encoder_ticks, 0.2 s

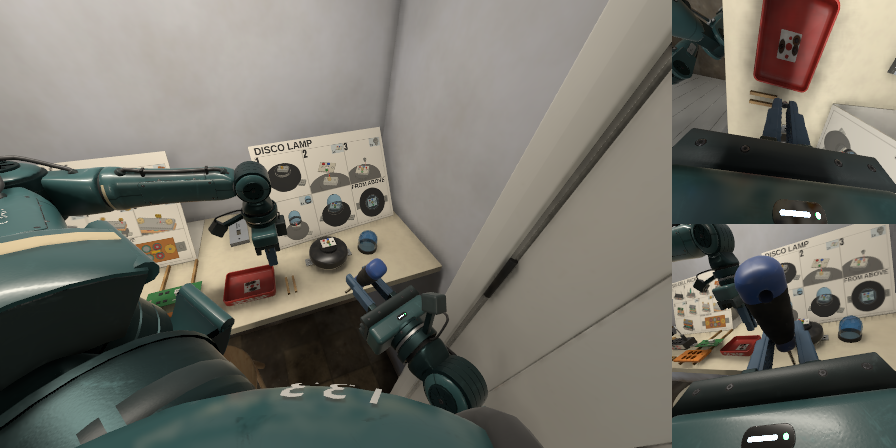R joints 6 9 -50 119 36 -28 -22, 344 154 140, 41 91 0, 91 -41 0, 27. L joints 102 90 -111 127 85 -83 -2, 318 376 81, 0 0 -100, 62 78 0, 8. Torso joints 407. Base. Head 33 40. Camera 100 47 495, 64 42 -64, 55 -83 0
2115,2146,1480,3402,2453,1730,1801,27,3203,3070,788,3488,3011,1105,2030,8,407,0,0,2048,2428,2504

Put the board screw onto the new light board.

2116,2146,1481,3404,2453,1728,1802,0,3222,2934,791,3408,3059,1112,2078,6,406,0,0,2048,2428,2504
